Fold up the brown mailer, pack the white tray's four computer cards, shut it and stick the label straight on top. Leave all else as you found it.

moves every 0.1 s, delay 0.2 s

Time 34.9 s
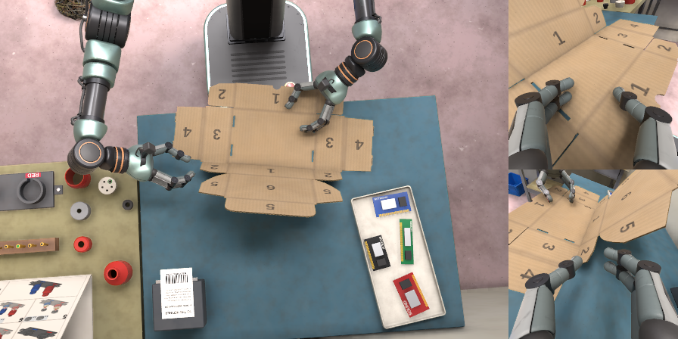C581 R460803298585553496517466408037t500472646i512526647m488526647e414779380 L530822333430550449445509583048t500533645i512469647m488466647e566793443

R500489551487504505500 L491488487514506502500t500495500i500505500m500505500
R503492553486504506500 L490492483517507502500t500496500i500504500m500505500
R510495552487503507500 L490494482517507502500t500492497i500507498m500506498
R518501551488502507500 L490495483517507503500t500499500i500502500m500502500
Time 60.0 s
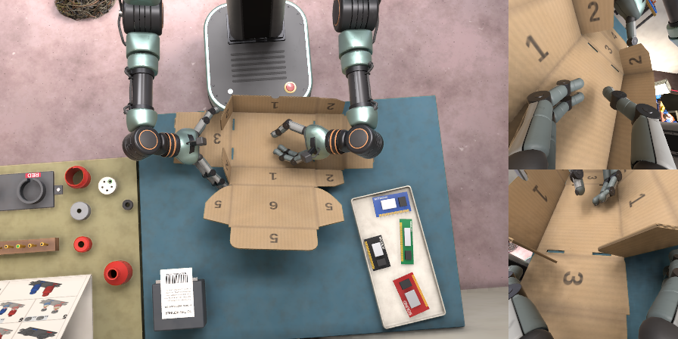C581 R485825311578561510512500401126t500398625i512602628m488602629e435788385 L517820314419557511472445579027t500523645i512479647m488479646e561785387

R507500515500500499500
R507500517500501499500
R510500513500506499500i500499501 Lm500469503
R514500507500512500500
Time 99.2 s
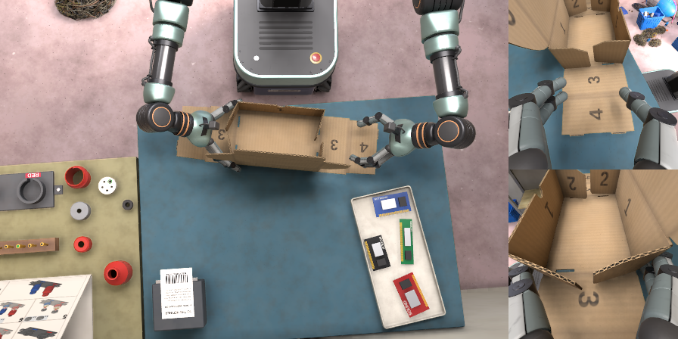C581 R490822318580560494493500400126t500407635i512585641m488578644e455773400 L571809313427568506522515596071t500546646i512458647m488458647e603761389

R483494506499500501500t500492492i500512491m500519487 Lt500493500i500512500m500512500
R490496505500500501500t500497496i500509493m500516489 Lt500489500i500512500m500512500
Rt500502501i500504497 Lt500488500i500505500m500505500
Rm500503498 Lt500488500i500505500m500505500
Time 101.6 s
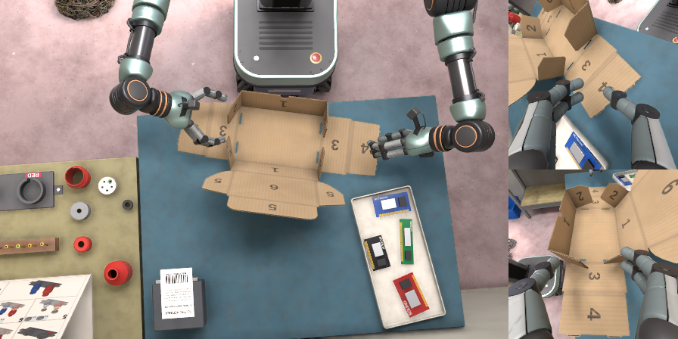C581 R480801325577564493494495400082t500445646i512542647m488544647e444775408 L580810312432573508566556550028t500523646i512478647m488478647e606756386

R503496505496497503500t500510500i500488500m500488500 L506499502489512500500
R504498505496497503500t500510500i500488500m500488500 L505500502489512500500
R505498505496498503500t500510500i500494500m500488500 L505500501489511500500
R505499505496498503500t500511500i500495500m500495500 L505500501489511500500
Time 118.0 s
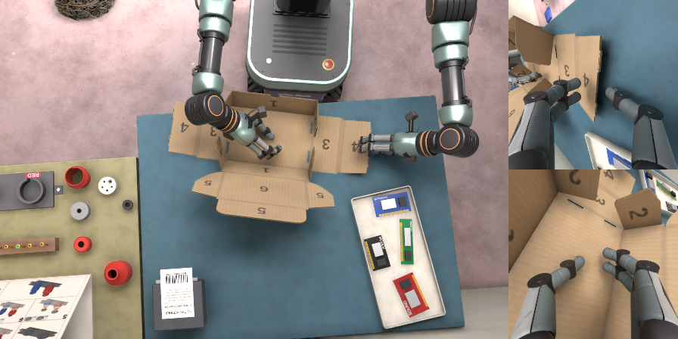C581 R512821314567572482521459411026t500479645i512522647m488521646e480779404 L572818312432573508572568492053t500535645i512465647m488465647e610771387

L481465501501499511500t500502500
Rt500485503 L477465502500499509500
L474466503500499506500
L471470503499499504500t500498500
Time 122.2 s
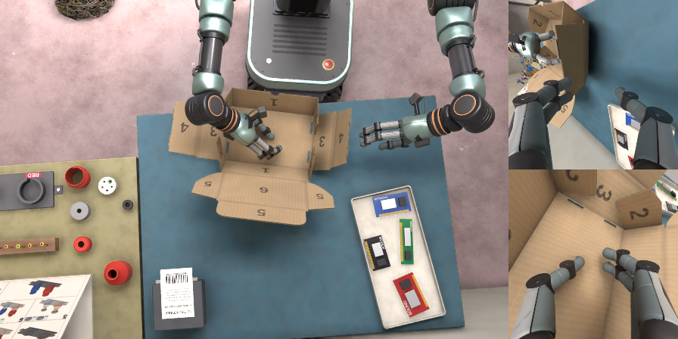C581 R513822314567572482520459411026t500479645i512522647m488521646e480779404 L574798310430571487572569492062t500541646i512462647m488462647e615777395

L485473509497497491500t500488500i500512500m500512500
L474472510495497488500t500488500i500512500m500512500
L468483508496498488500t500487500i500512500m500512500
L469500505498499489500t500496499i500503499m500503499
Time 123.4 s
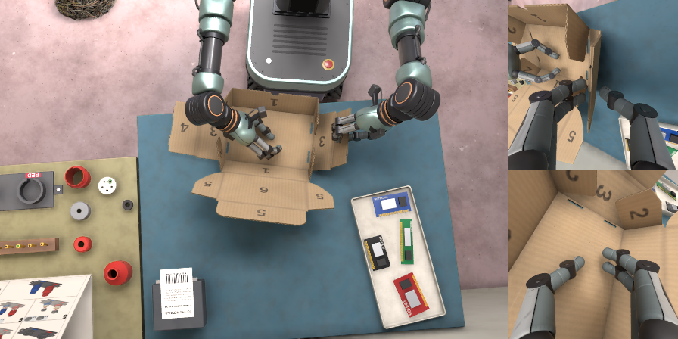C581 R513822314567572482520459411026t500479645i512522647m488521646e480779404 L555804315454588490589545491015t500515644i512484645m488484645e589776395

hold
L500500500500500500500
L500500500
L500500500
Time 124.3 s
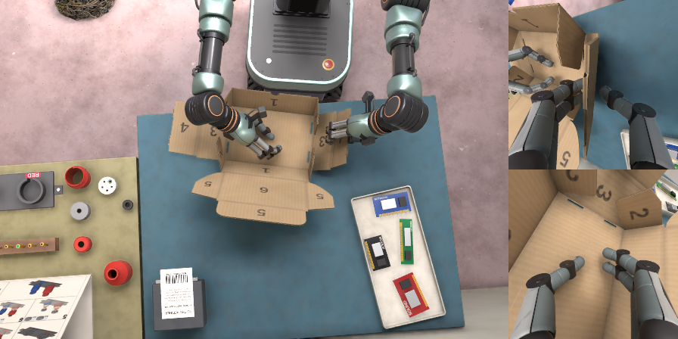C581 R513822314567572482520459411026t500479645i512522647m488521646e480779404 L553808315456589496589544490014t500516646i512485647m488485647e589775394

Lt500495500i500505500m500505500
Lt500495500i500505500m500505500
Lt500495500i500505500m500505500
Lt500497500i500505500m500505500
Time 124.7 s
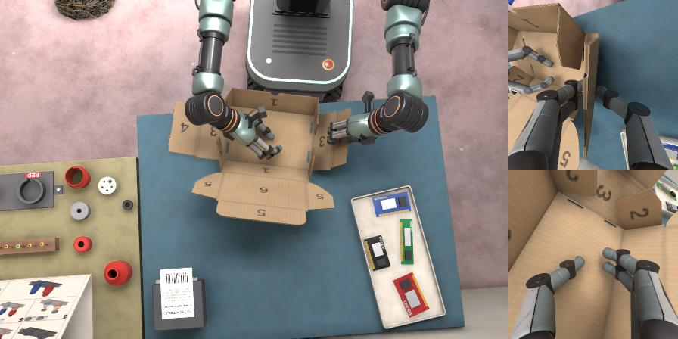C581 R513822314567572482520459411026t500479645i512522647m488521646e480779404 L553808315456589496589544490002t500510646i512490647m488490647e589775394

Lt500494497i500504498m500505498
Lt500482490i500513493m500513493
R503510502 Lt500472482i500521488m500521488
R507510502 L500498499501500499500t500470480i500523487m500523487
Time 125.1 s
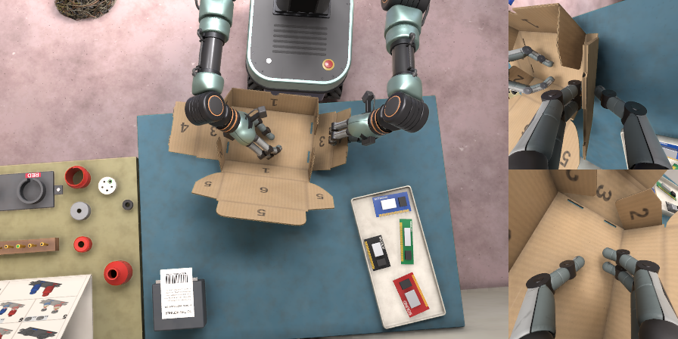C581 R513822314567572482520459411026t500479645i512522647m488521646e480779404 L553808315456589496589544490000t500508645i512493646m488493647e589775394

R510510502 L500497499m500523487
R512510501 L501497499501500499500
R513510501 L501498500501501499500
R513510502 L501498500
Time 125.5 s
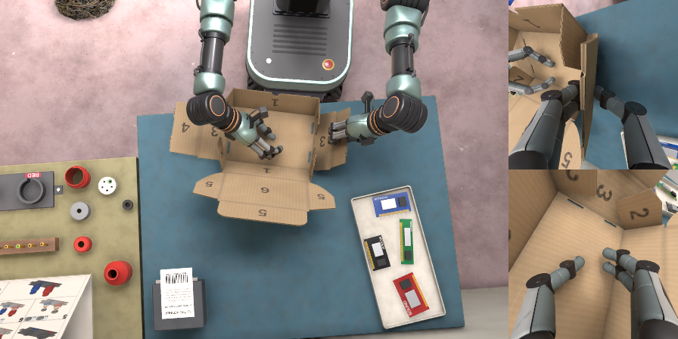C581 R514822314566573482521459411026t500479645i512522647m488521646e481779404 L553807315457590497590543491000t500507644i512493646m488493646e588774393

R511510502 L500500500
hold
hold
Rt500486504
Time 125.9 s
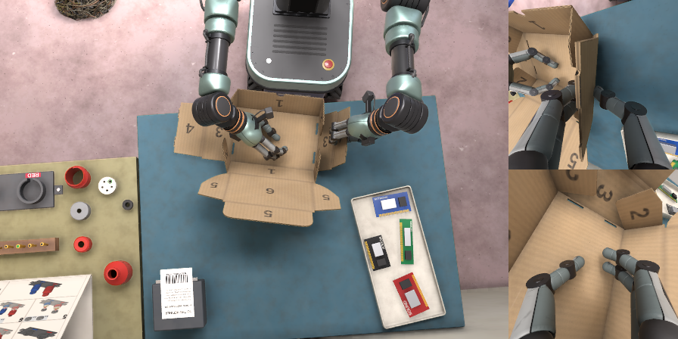C581 R517821314566573482521459411026t500479645i512522647m488521646e483779403 L553806315457590497590542490000t500507644i512493646m488493646e588774392

R505508503t500481504i500505500m500505501
R503500502t500470502i500513500m500513500 L500503500
R501490502t500461500i500518500m500519500
R498477504t500461498
R495465505t500471496i500509500 Lt500472482m500525486
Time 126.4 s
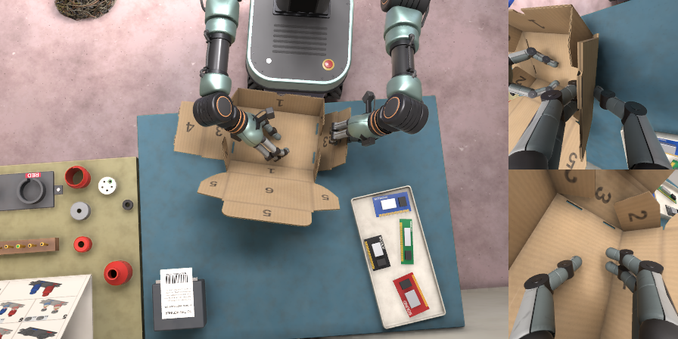C581 R517819313566573482521459411052t500463647i512532647m488532647e483779403 L554807314457590498590542490000t500507644i512494646m488492646e588774392

R493455505t500499499
R490453507501500499500t500516501 L500499502
R481462513504502498500t500519502
R470474518508505496500t500513501
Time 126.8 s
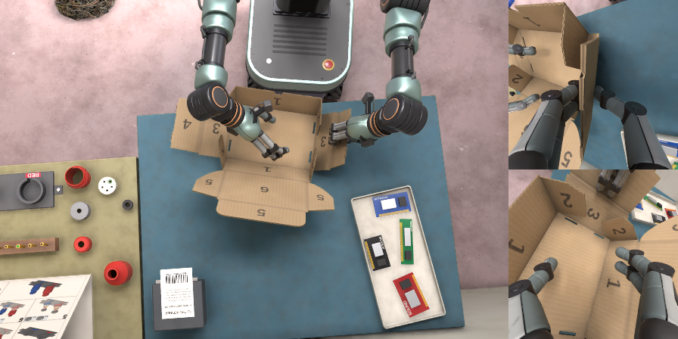C581 R513802316567573483520460410075t500448645i512541647m488541646e481779403 L553808314457590498590542490000t500507644i512494646m488493646e588774393

R462488523511507495500
R460498525511508494500t500503500
R458503527512509493500
R460503526512509494500
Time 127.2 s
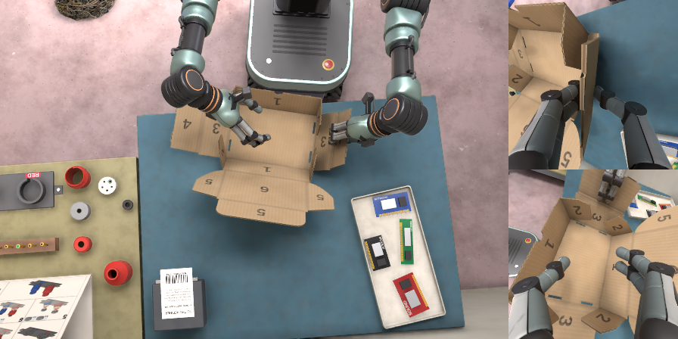C581 R498797325570570486508473404066t500457646i512541647m488541646e467779408 L553808314457590498590542490000t500507644i512494646m488493646e588774393

R476501516507505496500
R492500506
hold
hold
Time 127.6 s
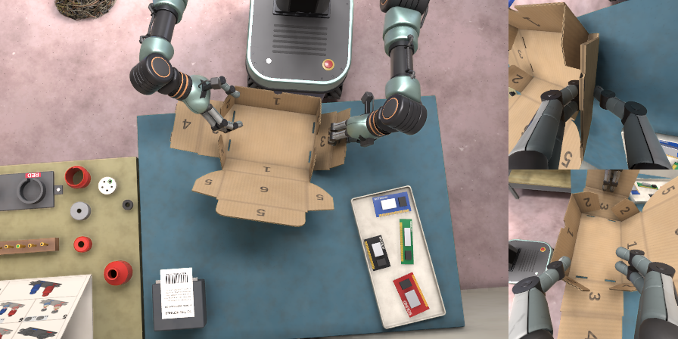C581 R489798330573568487500481402066t500458646i512541647m488541646e456779414 L553808314457590498590542490000t500507644i512494646m488493646e588774393

hold
hold
L501499503
R501500502 L501498503
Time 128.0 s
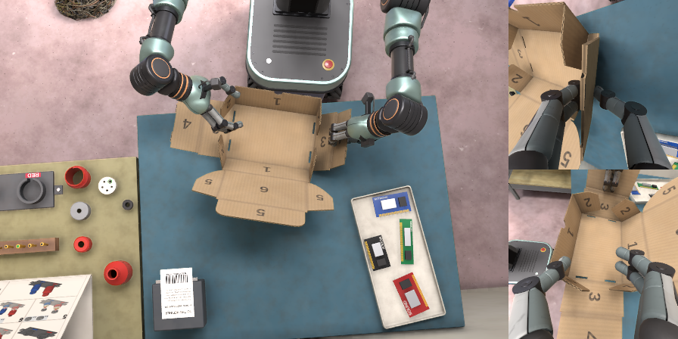C581 R489798330572568488501481402066t500458646i512541647m488541646e456779414 L553808314457590498590542490000t500507644i512494646m488493646e588774392

hold
hold
L501499501
hold
R499499500501501500500t500492500i500508500m500508500
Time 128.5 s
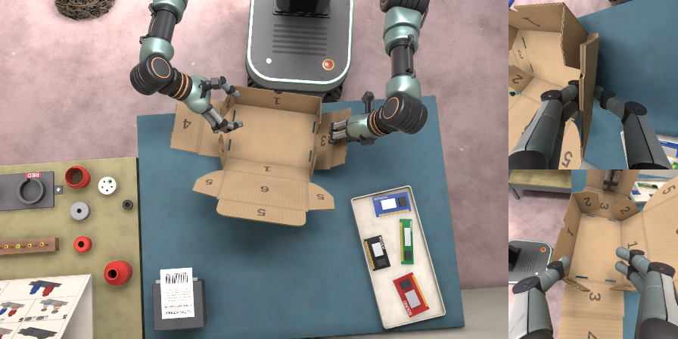C581 R489798330572568488501481402066t500458646i512541647m488541646e456779414 L553807315457590498590542490000t500507644i512493646m488493646e588774393

R495500499502501499500t500484500i500516500m500516500
R491501498503502499500t500480500i500523500m500523500
R490501497503502499500t500474500i500525500m500526500
R490501497503502498500t500473495i500525495m500527495
R490501497503502498500t500473489i500527489m500526489
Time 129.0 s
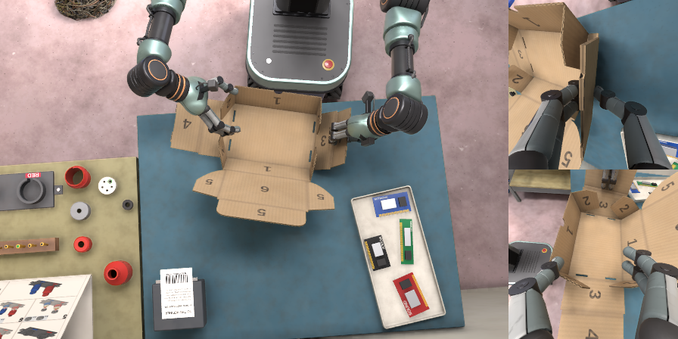C581 R487799329573567488499485401102t500441646i512559647m488559647e455778413 L553807315457590498590542490000t500507644i512494646m488493646e588774393

R490502498503502498500t500474483i500528484m500527484
R490501498503502499500t500479484i500524485m500522486
R490501497503501499500t500487488
R490502497504502498500t500494494
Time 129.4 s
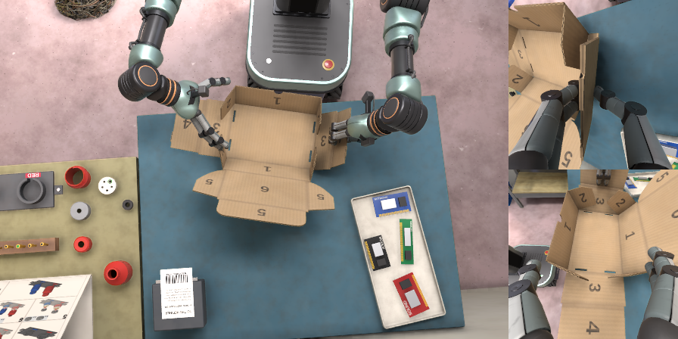C581 R482800327575566490495490401126t500404631i512596633m488596633e453776411 L553807315457590498590542490000t500507644i512494646m488493646e588774393

R490504497504502498500
R491504497503502499500m500501499
R492505497503502499500
R493507497503502499500
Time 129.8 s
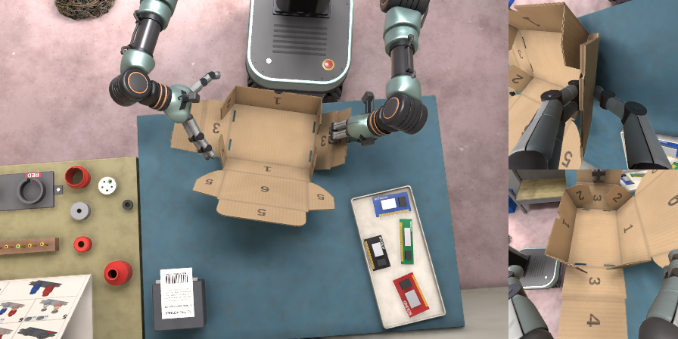C581 R478801326576564491493495400126t500398626i512602629m488602629e452773408 L553807315457590498590542490000t500507644i512494646m488493646e588774393

R495508497502501499500
R497509497502501499500 Lt500473483i500523487m500525485
R500510497
R501510497501501500500
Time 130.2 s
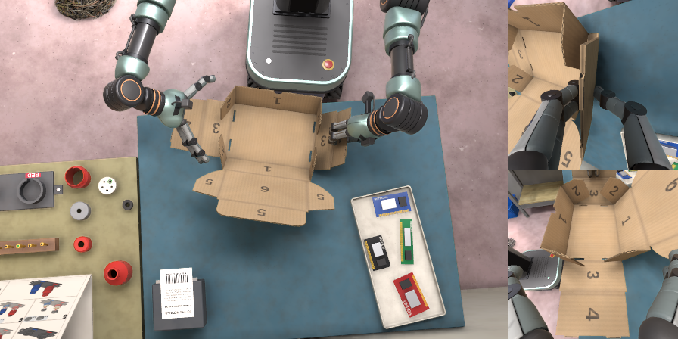C581 R475805324577563492491499400126t500398625i512602629m488602629e452771405 L553807315457590498590542490000t500507644i512494646m488493646e588774393

R502510498
R503510499
R504510499500500501500
R505510498
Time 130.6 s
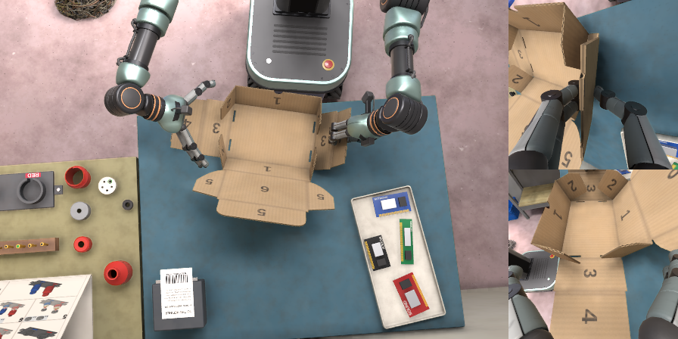C581 R475810323577563492490500401126t500398625i512602629m488602629e453770404 L553807315457590498590542490000t500507644i512494646m488493646e588774393

R505510498
R505510499
R504510499500500501500
R504510499
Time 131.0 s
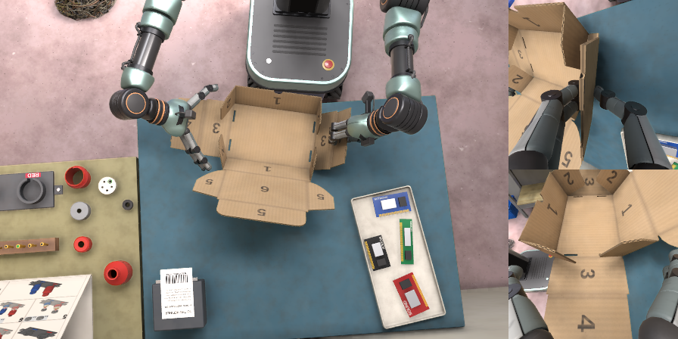C581 R477815321577563492490500400126t500398625i512602629m488602629e455770402 L553807315457590498590542490000t500507644i512494646m488493646e588774393

R504508499
hold
R501500501
hold
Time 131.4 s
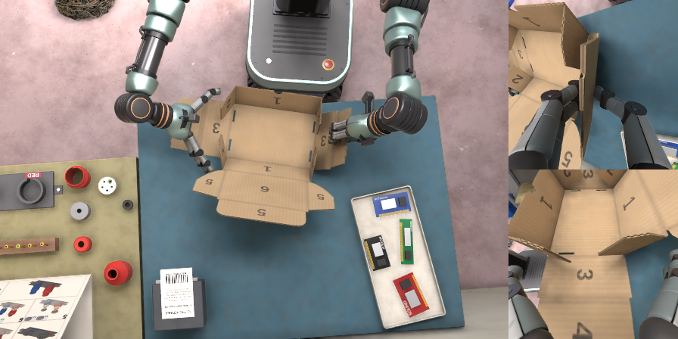C581 R478818321576564493490500400126t500398625i512602629m488602629e457770401 L553807315457590498590542490000t500507644i512494646m488493646e588774393

hold
R506507505500503502500
R512515507499505503500
R516517508499505503500
R516511505499504502500
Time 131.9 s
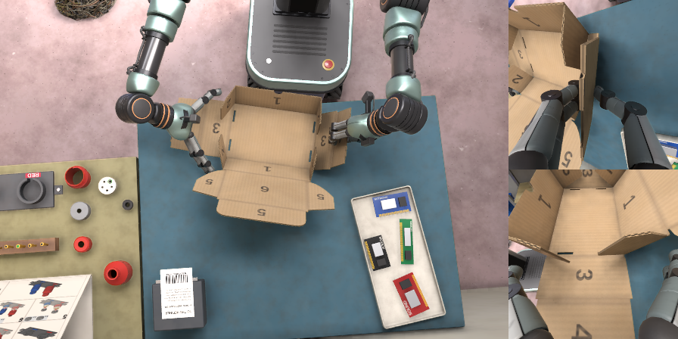C581 R479821321575565491488500401126t500398625i512602629m488602629e458773404 L553807315457590498590542490000t500507644i512494646m488493646e588774393

R515506503
R514502501
R513500499
R512500499
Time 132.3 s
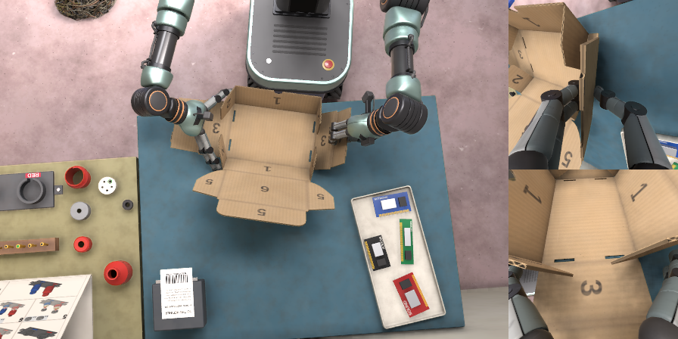C581 R485825323573567487483499401126t500398625i512602629m488602629e461777408 L553807315457590498590542490000t500507644i512494646m488493646e588774393

R508499500
Ri500498501
hold
Ri500498501
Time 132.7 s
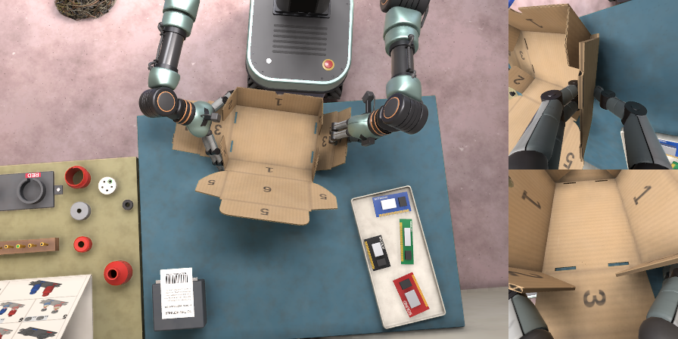C581 R488826322573567486482499402126t500398625i512604627m488602629e462778408 L554807315457590498590542490000t500507644i512494646m488493646e588774393

hold
hold
R504499502500499499500
R506499501500499497500i500501499
R508498501500498496500
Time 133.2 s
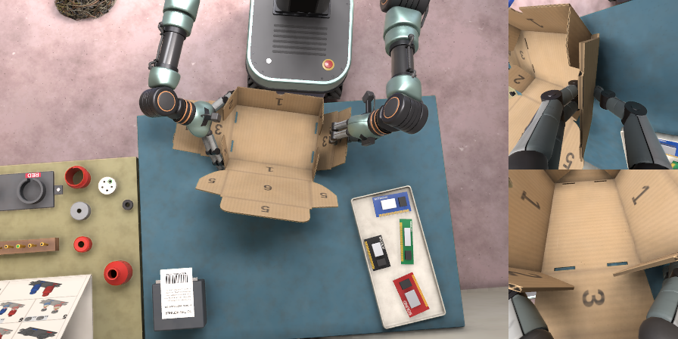C581 R488826322573567486482498402126t500398625i512601629m488602629e462778408 L554807315457590498590542490000t500507644i512494646m488493646e588774393

R508498501500498497500i500502499
R507499501500498498500
R505499501
hold
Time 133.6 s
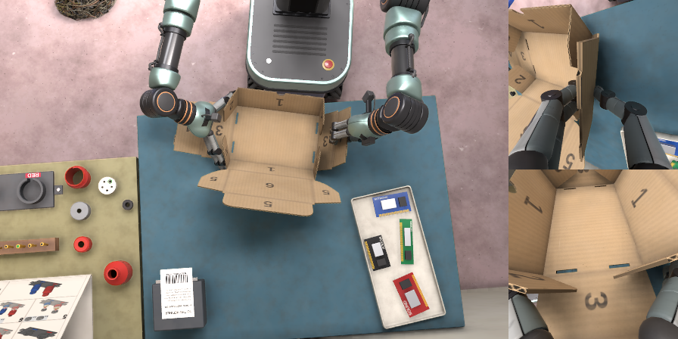C581 R490825322576563485482499402126t500398625i512604627m488602629e463778408 L554807315457590498590542490000t500507644i512494646m488493646e588774393

Ri500495504
Rt500504504m500495503
R502498502t500512510i500496503m500487508
R502497502t500512510m500487508
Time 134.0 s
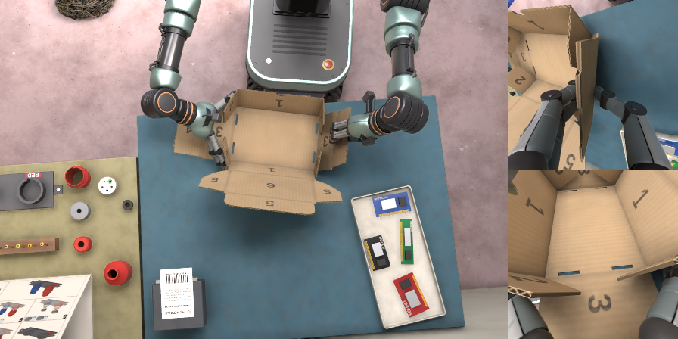C581 R490825322576563485482499402126t500399626i512604627m488600630e463778408 L554807315457590498590542490000t500507644i512493646m488493646e588774393

R502496502500499499500t500513510i500499501m500488508
R501496502t500499499m500494505
R501496502500499499500m500495504
R501496502500499499500t500503502i500497503m500498501
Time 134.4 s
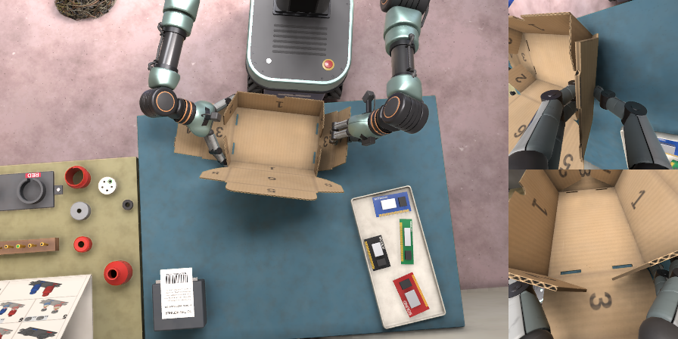C581 R490824323577562486482500402126t500408634i512603628m488588639e462778408 L554807315457590497590542490000t500507644i512494646m488493646e588774393

R500496502t500508505i500496503m500495501
R500496503500500499500i500496503
R500497502t500504503i500496503m500496502
R500498502500499499500m500496502
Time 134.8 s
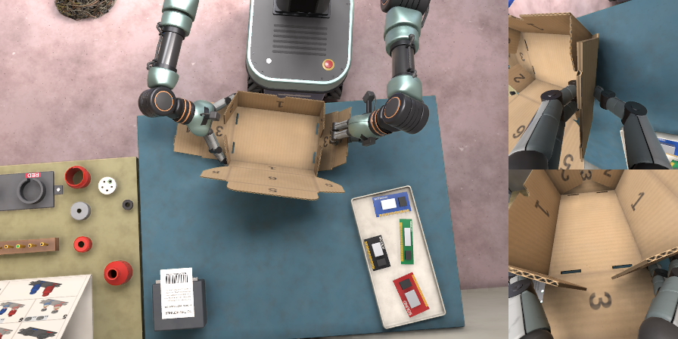C581 R490823323578561486482500402126t500412636i512602629m488586639e462778408 L554807315457590497590542490000t500507644i512494646m488493646e588774393

Rt500501501
R501498501m500495503
Ri500497502
hold
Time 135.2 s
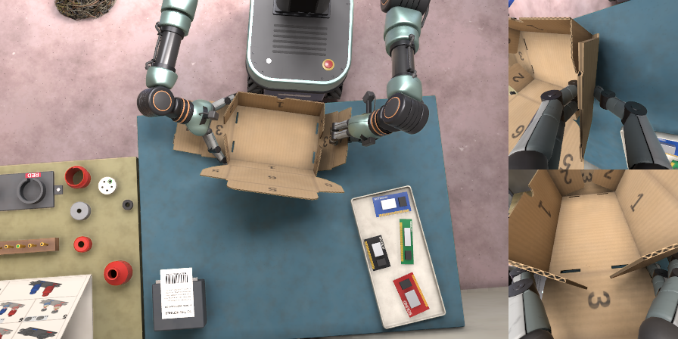C581 R490823323579560486483501402126t500412637i512601630m488586639e461778408 L554807315457590498590542490000t500507644i512494646m488493646e588774393

hold
hold
Ri500499501m500495503
R502500500m500497501
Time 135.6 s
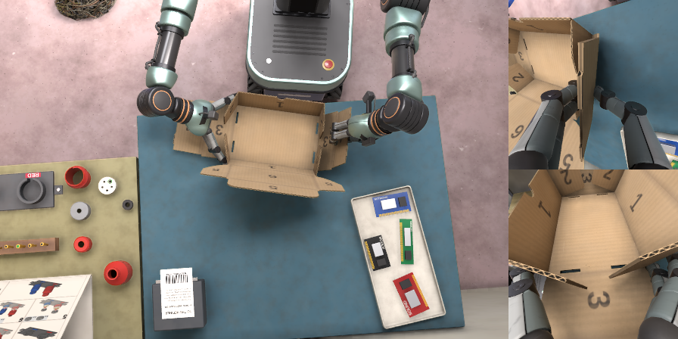C581 R489823323579560486482500402126t500412637i512600630m488585640e461778408 L554807315457590498590542490000t500507644i512494646m488493646e588774393

R502501498t500501500i500499500m500500499
R503502495t500498499i500502499m500502499
R503502494500500500500t500497498i500503498m500503498
R504502494t500496497m500504497
R504502493t500491492m500514492
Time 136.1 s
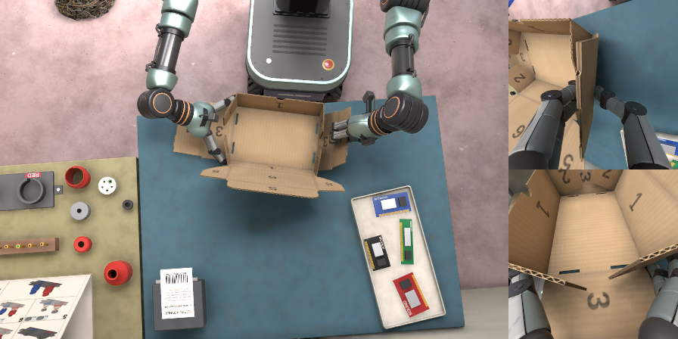C581 R490824321579560487483500401126t500409635i512602629m488587638e462776406 L554807315457590497590542490000t500507644i512493646m488493646e588774393

R504501494t500489490m500514491
R505500497499498501500t500490490
R506500500500497500500t500493493
R506499500500496500500i500499501 L499503502t500474484i500524486m500525485
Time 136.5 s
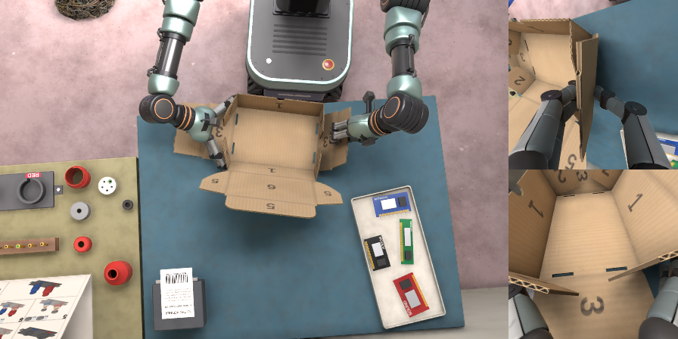C581 R491825319579560487484500401126t500399626i512603628m488600630e463775403 L554807314457590497590542490000t500507644i512493646m488493646e588774393

R506499501500496500500
Ri500497502
Rt500498498m500502499
Rt500499499i500496503
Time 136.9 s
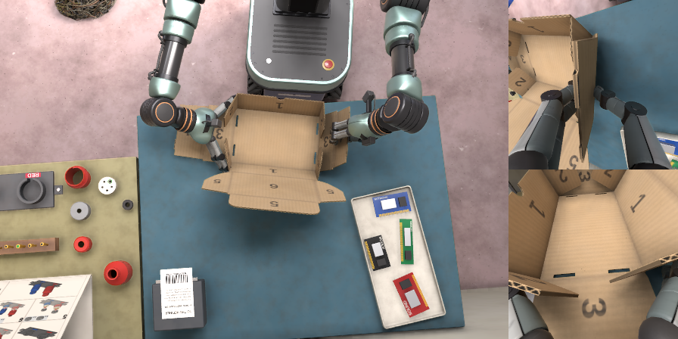C581 R492824319580560489487500401126t500399626i512604627m488601630e464773401 L554807315458590497590542490000t500507644i512493646m488494645e588774393

hold
hold
R503499503t500508507i500499501m500490506
R503498505t500512510m500486508
R502497506500499501500t500512510
